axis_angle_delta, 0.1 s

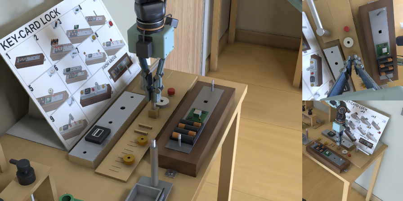R 485 -279 80, -1 0 -100, -98 20 1, 8. Base. Camera 282 591 668, 19 -80 -56, -98 -21 -3

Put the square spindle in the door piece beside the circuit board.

position: 0.0 0.0 0.9; gripper: 0.0
